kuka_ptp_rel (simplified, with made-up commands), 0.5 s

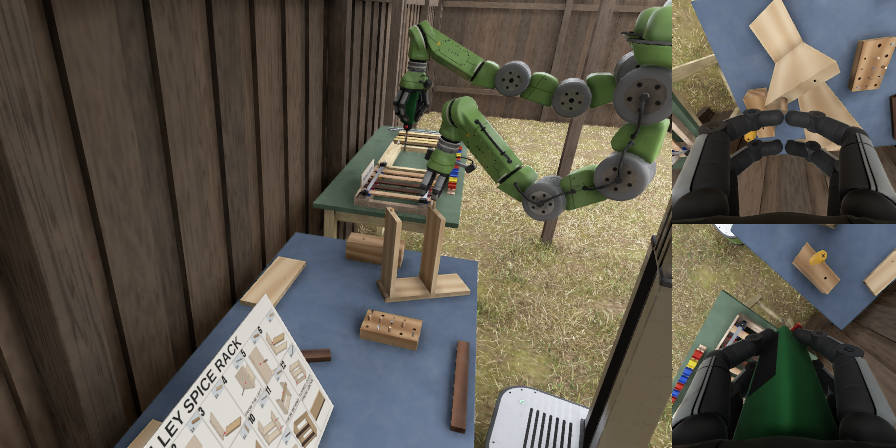R joints -4 62 29 25 121 148 72, 703 -155 458, 6 2 -100, 61 79 5, 18, tips 19 -16 145, 18 18 145, -18 18 145, -18 -18 145. L joints -13 0 43 86 105 160 33, 528 109 298, 21 2 -98, -5 100 1, 1, tips 18 8 131, 18 -8 131, -18 -9 130, -18 9 130. Torso joints 844. Base. Camera 199 1313 790, 42 -80 -43, -88 -48 3

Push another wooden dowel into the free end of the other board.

R: PTP_REL {A1 0.02, A2 0.43, A3 -0.66, A4 0.03, A5 0.28, A6 -0.34, A7 0.25}
R: GRIP(2.9)
L: PTP_REL {A1 0.20, A2 2.47, A3 -9.93, A4 5.10, A5 7.11, A6 -7.36, A7 6.79}
L: GRIP(0.0)
L: SET_thumb({thumb_x -0.2, thumb_y -15.7, thumb_z -11.8})
L: SET_index({index_x 0.0, index_y 22.5, index_z -17.7})
L: SET_middle({middle_x 0.0, middle_y 22.0, middle_z -17.4})
L: SET_ring({ring_x 0.0, ring_y -21.9, ring_z -16.4})
